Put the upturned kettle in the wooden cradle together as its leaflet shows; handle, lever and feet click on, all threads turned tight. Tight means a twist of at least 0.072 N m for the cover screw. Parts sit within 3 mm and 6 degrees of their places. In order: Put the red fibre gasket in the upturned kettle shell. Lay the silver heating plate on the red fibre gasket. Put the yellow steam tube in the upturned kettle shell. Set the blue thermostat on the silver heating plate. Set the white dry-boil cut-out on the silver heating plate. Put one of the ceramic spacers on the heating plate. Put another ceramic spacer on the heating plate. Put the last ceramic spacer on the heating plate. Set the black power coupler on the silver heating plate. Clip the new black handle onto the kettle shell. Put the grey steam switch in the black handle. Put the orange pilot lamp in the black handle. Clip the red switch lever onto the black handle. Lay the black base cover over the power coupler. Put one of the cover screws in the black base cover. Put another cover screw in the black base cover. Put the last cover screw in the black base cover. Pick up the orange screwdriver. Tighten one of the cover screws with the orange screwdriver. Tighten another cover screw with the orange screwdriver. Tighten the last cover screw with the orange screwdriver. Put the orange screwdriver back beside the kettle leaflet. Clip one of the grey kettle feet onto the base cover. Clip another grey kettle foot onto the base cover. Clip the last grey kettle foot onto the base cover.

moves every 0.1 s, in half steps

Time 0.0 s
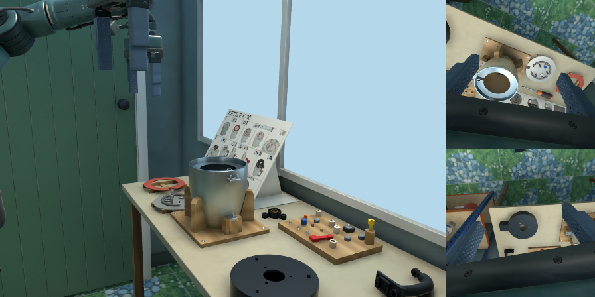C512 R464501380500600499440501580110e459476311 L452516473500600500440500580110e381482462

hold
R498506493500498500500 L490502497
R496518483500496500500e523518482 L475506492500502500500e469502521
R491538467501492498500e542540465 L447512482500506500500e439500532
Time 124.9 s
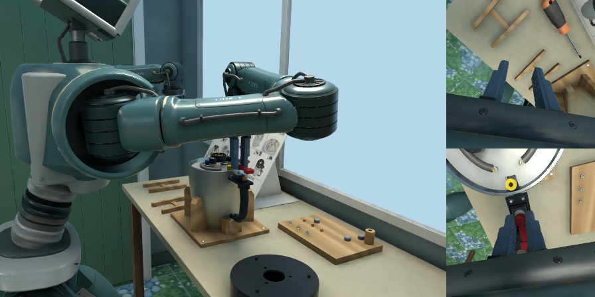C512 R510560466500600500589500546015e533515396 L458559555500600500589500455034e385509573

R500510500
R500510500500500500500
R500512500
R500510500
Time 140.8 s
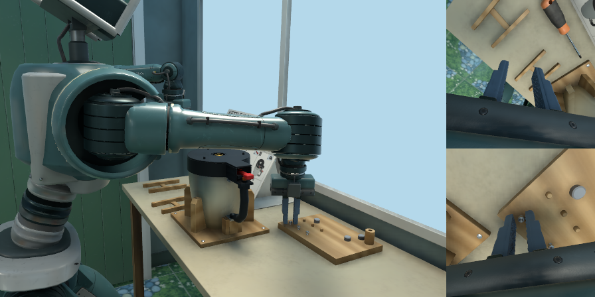C512 R545603483501600500600499496015e532529411 L458559555500600500589500455034e385509573

hold
hold
R500500500500500500485
hold
hold
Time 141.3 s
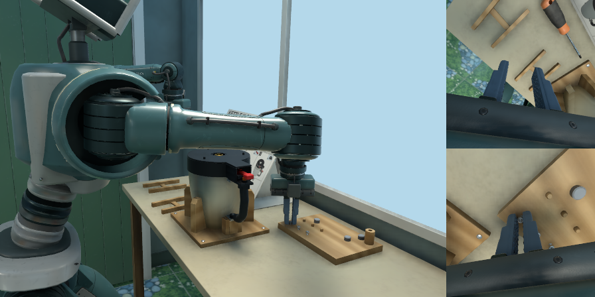C512 R545603483501600500600499496008e532529411 L458559555500600500589500455034e385509573

hold
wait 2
R500492500
R500478500
R499454502500504500500
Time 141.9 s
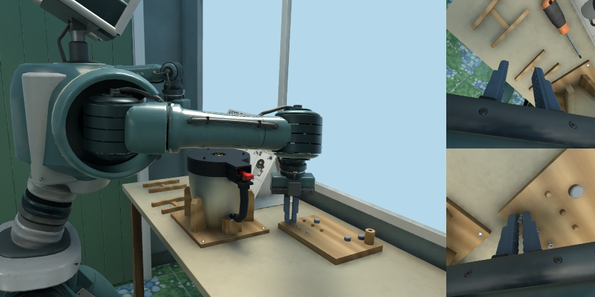C512 R545601483501600500600499496008e532528411 L458559555500600500589500455034e385509573

R493426502500510500500
R486404504500518500500
R477394509499522502500
R466394513499524502500
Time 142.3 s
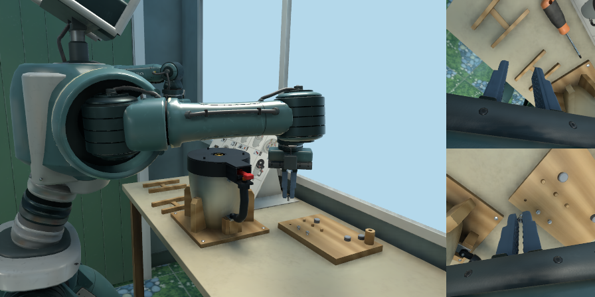C512 R543582484501600500599499484008e532518410 L458559555500600500589500455034e385509573

R455396517499524502500
R443400518500526500500
R434408520500526500500
R424420522499528502500e482446524
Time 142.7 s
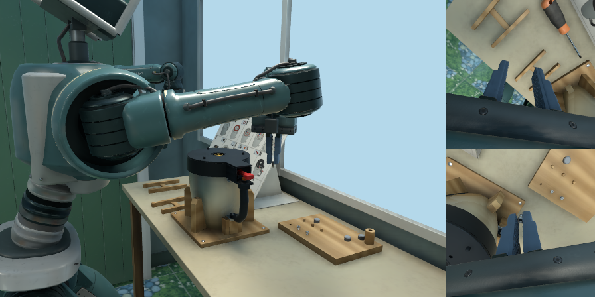C512 R531560488501600500594499465008e530507413 L458559555500600500589500455034e385509573

R414432525499530502500
R403448526499530502500
R396466525500530500500
R396488525500532500500
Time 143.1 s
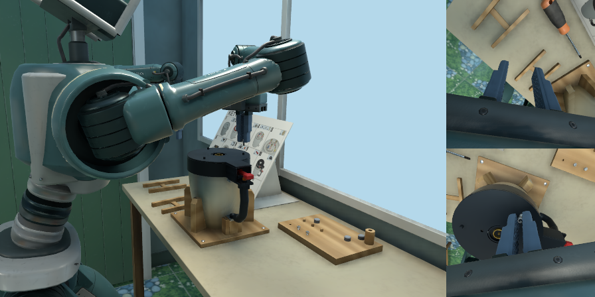C512 R511548494501600500584499445008e525498420 L458559555500600500589500455034e385509573

R400506523502532501500
R422516518500530503500
R453520510499524502500
R478516505500516500500
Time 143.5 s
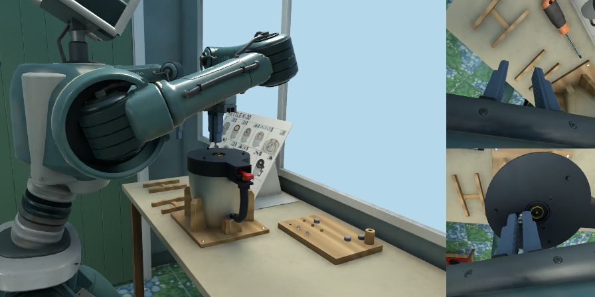C512 R494550498500600499570499429008e522496428 L458559555500600500589500455034e385509573

hold
hold
hold
hold
hold
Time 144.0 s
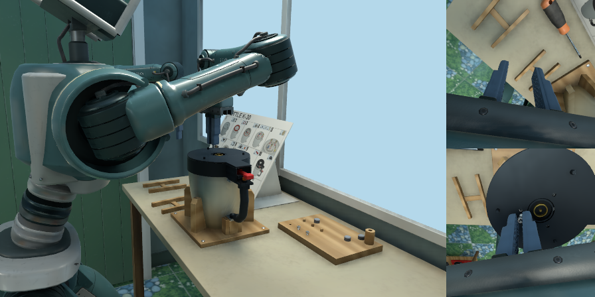C512 R493551498500600500568500427008e521496428 L458559555500600500589500455034e385509573

R502504501500502500500
R503508503502502501500
R503510503
R502510501
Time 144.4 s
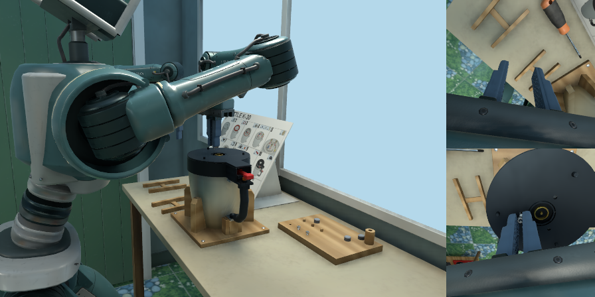C512 R493553498500600500567500426008e522497428 L458559555500600500589500455034e385509573

R500512500
R500512500
R500510500
R500510500
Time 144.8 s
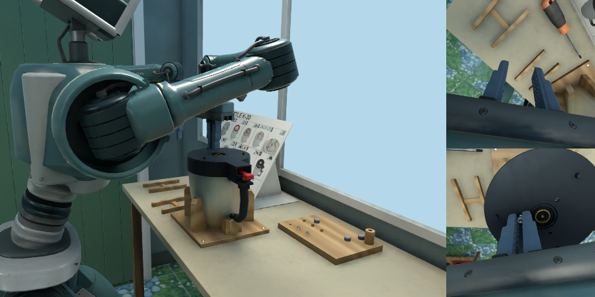C512 R493555498500600500567500426008e522498428 L458559555500600500589500455034e385509573

R500512500
R500512500
R500506500
R500500500
hold
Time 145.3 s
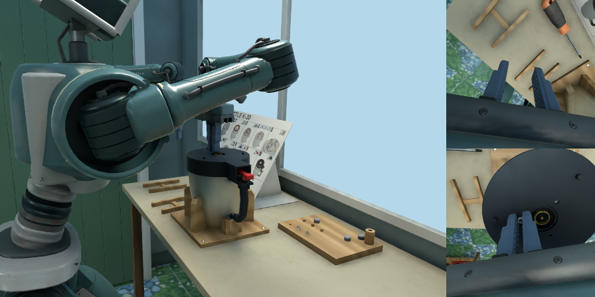C512 R493556498500600500567500426008e522498428 L458559555500600500589500455034e385509573

hold
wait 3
R500500500500500500510
R500500500500500500507
hold
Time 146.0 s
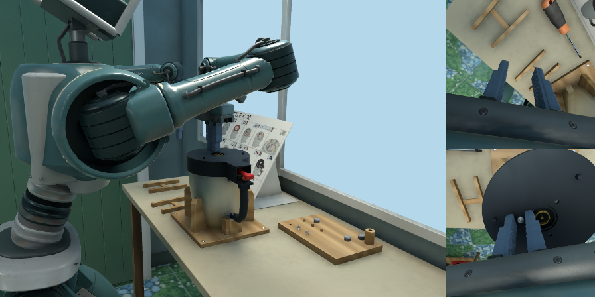C512 R493556498500600500567500426015e522498428 L458559555500600500589500455034e385509573

hold
R500494500
R500480500
R508468496500498500500
R529464490500494500500
